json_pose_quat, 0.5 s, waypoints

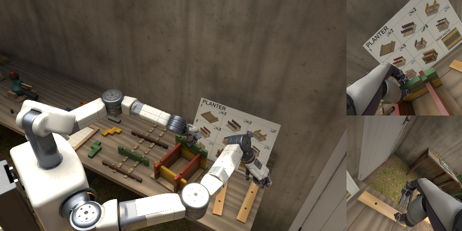R 747 -363 995, 0 1 -100, 41 -91 0, 54, tips 15 12 124, 24 81 125, 6 81 125, -10 40 66, -22 39 59. L 670 -22 990, 3 -2 -100, -96 -28 -2, 8, tips 14 -35 124, 24 -58 126, 6 -59 125, -11 -43 56, -22 -42 51. Base. Camera -14 -735 1994, 47 60 -64, 80 -60 2
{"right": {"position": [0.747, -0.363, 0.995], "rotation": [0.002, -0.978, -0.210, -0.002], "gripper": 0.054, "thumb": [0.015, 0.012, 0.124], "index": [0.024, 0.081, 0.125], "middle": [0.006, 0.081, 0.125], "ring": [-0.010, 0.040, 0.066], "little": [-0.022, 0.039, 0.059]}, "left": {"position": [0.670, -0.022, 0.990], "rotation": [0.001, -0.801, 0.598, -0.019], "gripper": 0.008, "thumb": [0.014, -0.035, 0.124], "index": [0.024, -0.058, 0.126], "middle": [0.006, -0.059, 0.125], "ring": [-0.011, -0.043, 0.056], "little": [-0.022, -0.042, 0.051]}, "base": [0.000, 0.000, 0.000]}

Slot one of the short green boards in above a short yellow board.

{"right": {"position": [0.748, -0.363, 0.996], "little": [-0.021, 0.040, 0.059]}, "left": {"position": [0.671, -0.023, 0.983], "rotation": [0.001, -0.802, 0.597, -0.018], "gripper": 0.000, "thumb": [0.018, -0.060, 0.114], "index": [0.021, -0.045, 0.121], "middle": [0.005, -0.047, 0.119], "ring": [-0.010, -0.043, 0.056], "little": [-0.021, -0.041, 0.052]}}
